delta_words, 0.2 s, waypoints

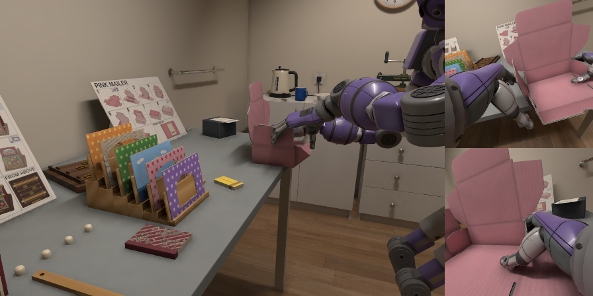R 191 327 1222, -51 57 -64, -86 -36 36, 73, tips 31 4 124, 20 93 125, 4 91 125, -13 87 122. L 225 248 971, -6 91 40, 95 18 -25, 96, tips 15 10 123, 20 -101 126, 4 -104 125, -13 -105 122. Base. Camera 1146, 0 27 96, 100 0 0

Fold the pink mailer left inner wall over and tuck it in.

R left 1 down 8 tipaway 1 open 1t485499501i500499500m500500500r500500500 L right 12 down 8 away 10 tipnear 2 ccw 3 tipleft 8 close 1t500501500i502494498m500499500r500500500 B500500500
